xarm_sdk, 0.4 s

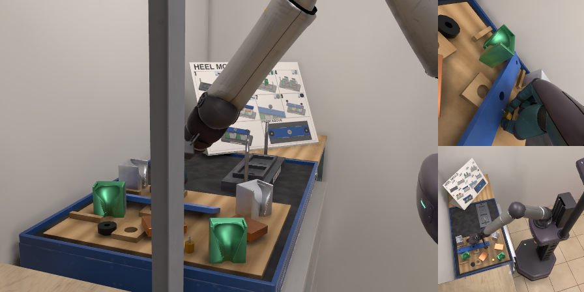R 629 -14 25, 1 -26 -97, 100 2 0, 3, tips 15 33 125, 15 60 127, 6 43 74, -9 40 66, -21 39 60. Base. Camera 253 762 357, 32 -91 -25, -94 -34 3
arm.set_servo_cartesian([629.2, -13.6, 25.2, 179.8, 14.9, 91.3])
arm.set_gripper_position(30)
arm.move_thumb(14.8, 33.3, 125.2)
arm.move_index(15.3, 60.0, 126.8)
arm.move_middle(6.5, 43.3, 74.4)
arm.move_ring(-9.4, 40.1, 65.6)
arm.move_little(-21.3, 38.6, 59.6)
base.move(0.0, 0.0, 0.0)

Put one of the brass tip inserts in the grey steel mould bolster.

arm.set_servo_cartesian([628.8, -14.0, 37.0, 180.0, 14.9, 91.4])
arm.set_gripper_position(0)
arm.move_thumb(16.8, 48.3, 120.1)
arm.move_index(18.3, 45.0, 120.8)
arm.move_middle(6.5, 43.5, 69.2)
arm.move_ring(-9.9, 40.1, 60.9)
arm.move_little(-20.3, 40.2, 54.9)
base.move(0.0, 0.1, 0.0)
